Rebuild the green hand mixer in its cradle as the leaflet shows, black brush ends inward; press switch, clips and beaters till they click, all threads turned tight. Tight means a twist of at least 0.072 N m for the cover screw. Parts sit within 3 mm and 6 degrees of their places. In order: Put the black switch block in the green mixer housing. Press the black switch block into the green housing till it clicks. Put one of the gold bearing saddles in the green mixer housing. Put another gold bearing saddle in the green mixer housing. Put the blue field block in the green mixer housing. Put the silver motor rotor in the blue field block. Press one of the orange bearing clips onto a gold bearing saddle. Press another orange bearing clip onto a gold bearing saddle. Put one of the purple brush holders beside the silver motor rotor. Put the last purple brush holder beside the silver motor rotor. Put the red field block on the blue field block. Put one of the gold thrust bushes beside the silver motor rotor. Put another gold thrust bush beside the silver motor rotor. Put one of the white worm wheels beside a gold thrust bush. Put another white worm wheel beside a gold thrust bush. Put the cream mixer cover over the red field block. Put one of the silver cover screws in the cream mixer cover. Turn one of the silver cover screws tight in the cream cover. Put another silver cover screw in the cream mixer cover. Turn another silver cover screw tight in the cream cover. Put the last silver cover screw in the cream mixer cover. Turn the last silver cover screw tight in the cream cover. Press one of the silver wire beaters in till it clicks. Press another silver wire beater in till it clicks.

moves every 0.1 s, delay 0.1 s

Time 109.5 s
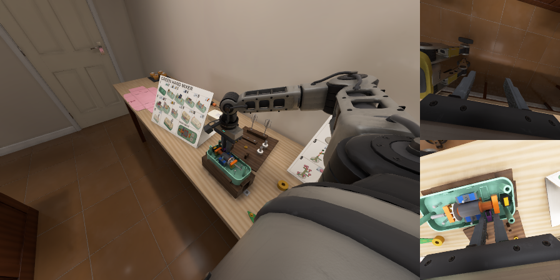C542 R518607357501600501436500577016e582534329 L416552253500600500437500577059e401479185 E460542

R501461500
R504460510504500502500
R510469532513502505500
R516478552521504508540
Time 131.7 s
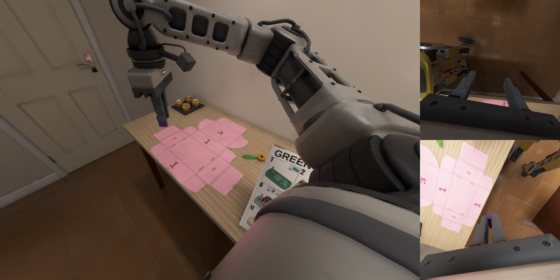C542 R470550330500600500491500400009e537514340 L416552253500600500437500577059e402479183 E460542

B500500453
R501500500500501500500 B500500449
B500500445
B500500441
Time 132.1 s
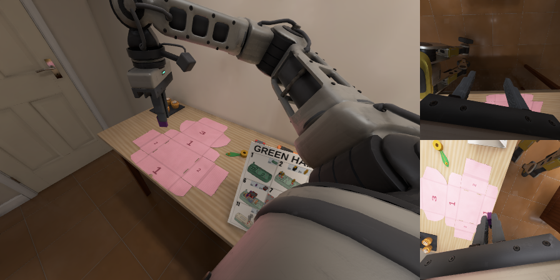C542 R470550330500600500490500401009e536514340 L416552254500600500437500577059e402479183 E460542

B500500438
B500500435
B500500431
B500500428
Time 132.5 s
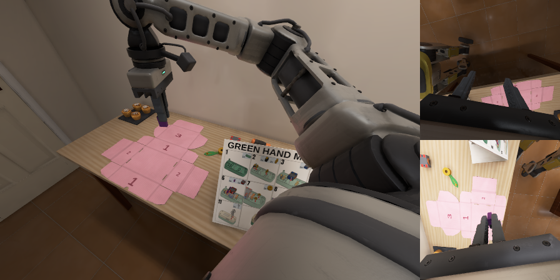C542 R470550330500600500490500401009e536514340 L416552254500600500437500577059e402479182 E460542

L501500501 B500500425
B500500423
B500500421
B500500419
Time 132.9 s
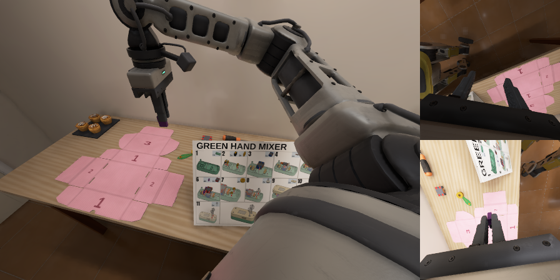C542 R470550330500600500490500401009e536514340 L416552254500600500437500577059e403479182 E460542

B500500417
B500500415
R501500501 B500500414
B500500414
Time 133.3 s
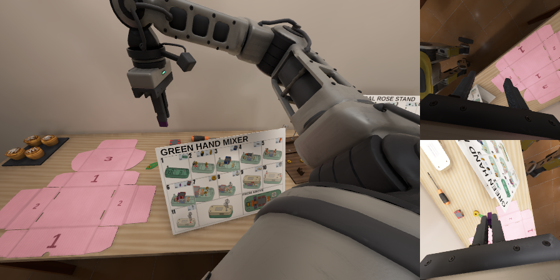C542 R470550330500600500490500401009e535514340 L416552254500600500437500577059e403479182 E460542

R500500500 B500500413
B500500413
B500500413
B500500413
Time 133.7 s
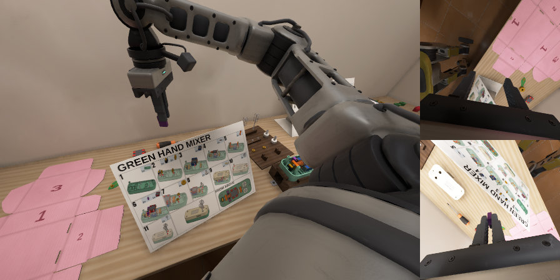C542 R470550330500600500490500401009e535514340 L416552254500600500437500577059e403479182 E460542

B500500413
B500500414
B500500416
B500500417
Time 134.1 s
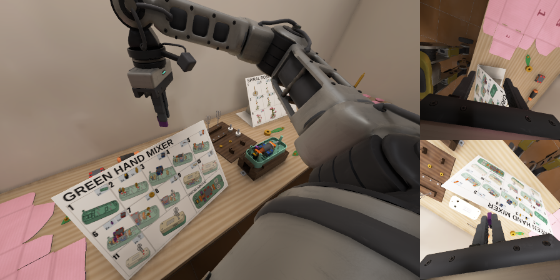C542 R470550330500600500490500401009e535514340 L416552254500600500437500577059e403479182 E460542

B500500419
B500500420
B500500423
B500500425
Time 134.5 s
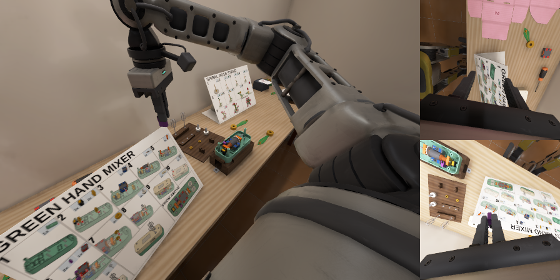C542 R470550330500600500490500401009e536514340 L416552254500600500437500577059e403479182 E460542

B500500428
B500500431
B500500434
B500500437
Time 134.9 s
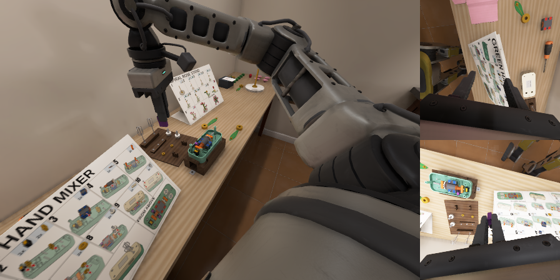C542 R470550330500600500490500401009e536514340 L416552254500600500437500577059e402479183 E460542

L500500499 B500500441
B500500445
B500500449
B500500452
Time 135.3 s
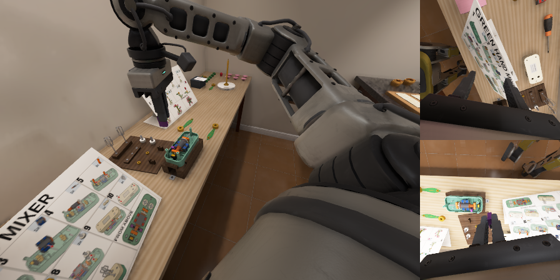C542 R470550330500600500490500401009e537514340 L416552254500600500437500577059e402479183 E460542

B500500457
B500500461
R499500499 B500500466
B500500471
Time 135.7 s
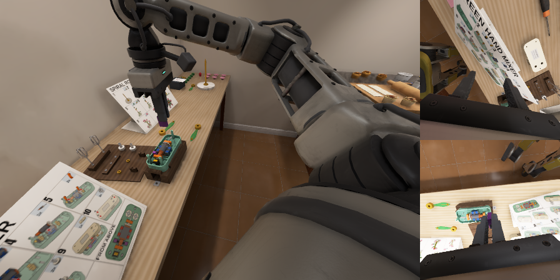C542 R470550330500600500490500401009e537514340 L416552254500600500437500577059e402479184 E460542

B500500476
L499500499 B500500480
B500500485
R499500500 B500500490
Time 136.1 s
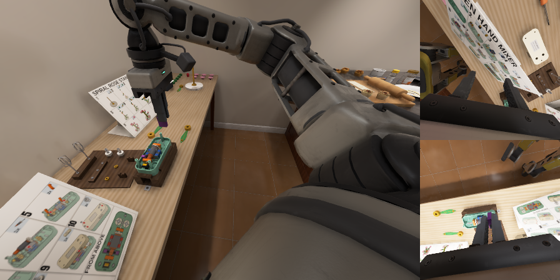C542 R470550330500600500490500401009e538514339 L416552253500600500437500577059e402479184 E460542

B500500495
hold
hold
R492510504
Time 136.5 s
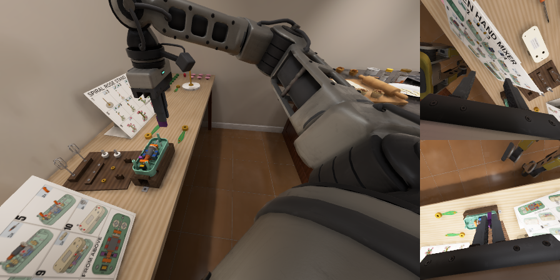C542 R470550330500600500490500401009e539514339 L416552253500600500437500577059e401479185 E460542

R483521509
R473531513500501500500
R468537516
R466541517500501500500
